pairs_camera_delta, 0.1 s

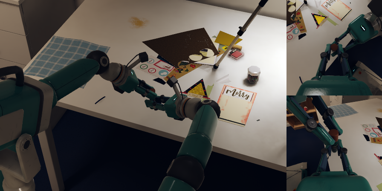R 29 20 1597, -72 -12 68, 62 -55 56, 16. L 23 -10 1565, 69 38 62, 28 65 -71, 19. Camera 1212, -2 -72 -69

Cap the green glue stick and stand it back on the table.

R: position x=+1 y=+0 z=-1 rotation rx=+0.0 ry=-0.2 rz=+0.2 grip=-7 | L: position x=+0 y=-1 z=-1 rotation rx=-0.1 ry=+0.0 rz=+0.0 grip=-9
